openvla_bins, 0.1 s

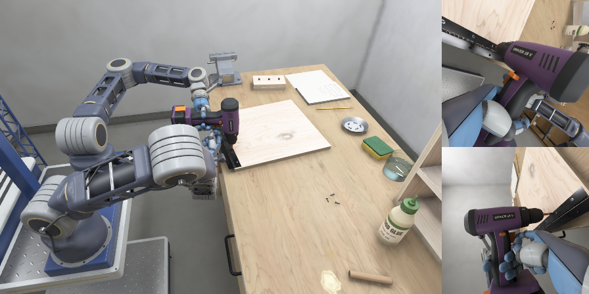R -48 -62 947, -33 -94 13, 49 -5 87, 0, tips 27 66 80, 26 92 102, 5 34 54, -9 32 49. L -53 -86 933, 0 42 -91, -19 -89 -41, 22, tips 12 -21 102, 18 -63 104, 4 -49 104, -11 -55 102. Camera 759, -4 -73 -68

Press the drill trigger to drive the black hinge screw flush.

128 132 132 128 128 128 0 128 128 128 128 128 128 128 128 128 128 128 128 128 128 128 128 129 127 21 128 128 128 128 128 128 128 128 128 128 128 128
